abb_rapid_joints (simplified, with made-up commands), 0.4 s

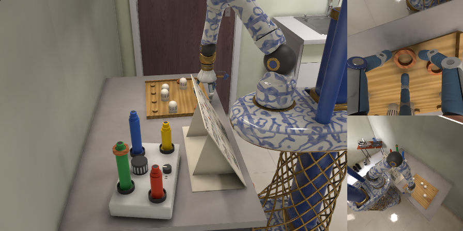R joints 45 39 -13 122 24 21 -121, 269 -319 837, 0 0 -100, 73 68 0, 57, tips 0 -36 147, 31 18 147, -31 18 147. Torso joints 577. Base. Camera 494 1039 1552, -4 -86 -51, -100 6 -3
MoveAbsJ [45.1,38.9,-13.5,122.1,23.9,21.2,-121.2], v10, fine, tool0;
g_MoveTo 56.5;
Set_thumb [0.0,-36.3,146.8];
Set_index [31.4,18.2,146.6];
Set_middle [-31.4,18.0,146.6];
Set_torso [577.1];
Set_base [0.0,0.0,0.0];

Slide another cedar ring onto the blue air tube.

MoveAbsJ [45.8,40.9,-12.6,121.8,25.4,19.4,-122.6], v40, fine, tool0;
g_MoveTo 56.1;
Set_thumb [0.0,-34.9,146.8];
Set_index [30.4,17.8,146.6];
Set_middle [-30.9,17.7,146.5];
Set_base [0.1,-0.2,0.0];
